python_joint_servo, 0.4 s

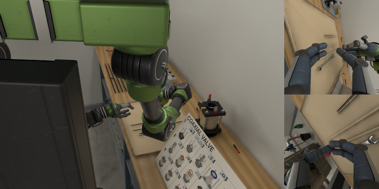R joints 22 18 72 70 -97 85, 588 -238 969, 14 48 -86, -19 -84 -50, 0, tips 0 -8 129, 12 3 130, -12 8 131. L joints -24 3 72 121 -49 32, 561 -125 980, 62 -67 -40, -10 -58 81, 24, tips 0 21 145, 12 -20 147, -12 -20 147. Torso joints 768. Base. Camera -486 -265 1780, 83 6 -55, 7 -100 1
right.servo_j([0.380, 0.320, 1.250, 1.223, -1.696, 1.491])
right.gripper.move(0.000)
right.move_thumb(0.000, -0.008, 0.129)
right.move_index(0.012, 0.003, 0.130)
right.move_middle(-0.012, 0.008, 0.131)
left.servo_j([-0.416, 0.057, 1.256, 2.114, -0.860, 0.557])
left.gripper.move(0.024)
left.move_thumb(0.000, 0.021, 0.145)
left.move_index(0.012, -0.020, 0.147)
left.move_middle(-0.012, -0.020, 0.147)
torso.move(0.768)
base.move(0.000, 0.000, 0.000)

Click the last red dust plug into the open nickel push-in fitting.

right.servo_j([0.338, 0.420, 0.895, 1.317, -1.622, 1.451])
right.move_thumb(0.000, -0.006, 0.128)
right.move_index(0.012, 0.003, 0.129)
right.move_middle(-0.012, 0.004, 0.128)
left.servo_j([-0.507, 0.088, 1.167, 2.191, -0.800, 0.507])
left.move_middle(-0.012, -0.019, 0.147)
